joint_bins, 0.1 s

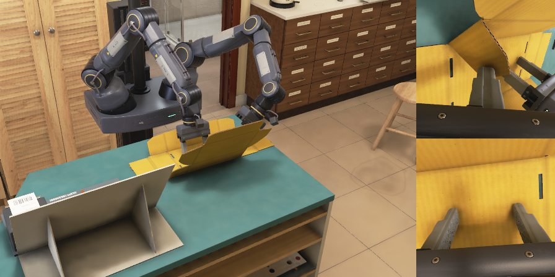R joints -48 56 -33 90 3 34 26, 531 -2 897, 26 -1 -96, -3 -100 0, 69. L joints 26 51 30 76 2 60 -6, 566 135 942, 1 -71 -71, 0 -71 71, 0. Torso joints 518. Base. Camera 1795 -643 1884, -74 40 -54, 47 88 2

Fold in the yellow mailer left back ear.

128 128 128 128 128 128 128 161 127 129 128 127 128 127 129 1 128 128 128 128
